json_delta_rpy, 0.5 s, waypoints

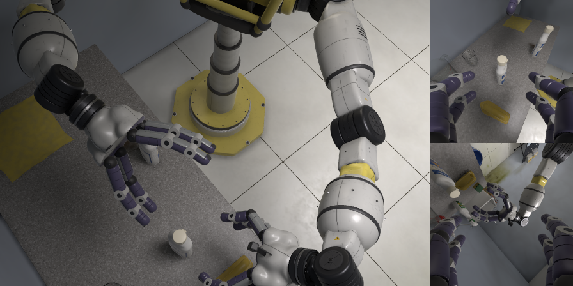R 877 202 443, 16 93 -34, -65 36 67, 202, tips 29 -117 235, 29 117 235, -29 116 235, -29 -116 235. L 939 377 256, 7 -71 -71, -100 -9 0, 140, tips 30 83 235, 29 -82 234, -29 -82 235, -29 82 234. Camera 1121 375 1390, -37 -12 -92, -42 90 5

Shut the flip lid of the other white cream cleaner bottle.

{"done": true}
